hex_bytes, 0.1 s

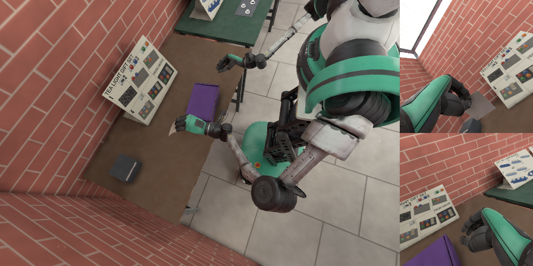R -8 826 713, -83 48 -29, -40 -13 91, 6, tips 15 36 124, 21 58 126, 4 58 125, -12 58 122, -27 60 109. L -203 761 359, -81 57 13, 53 81 -26, 0, tips 15 -44 123, 21 -55 125, 5 -55 124, -12 -51 121, -27 -54 110. Base. Camera 1784, -13 92 37, 99 14 0

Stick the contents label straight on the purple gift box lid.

800800800800800800EF5800800800800800800800800800800800800800800800800800800800800800FFF8008008008008008008008008008008008008008008007B177081A
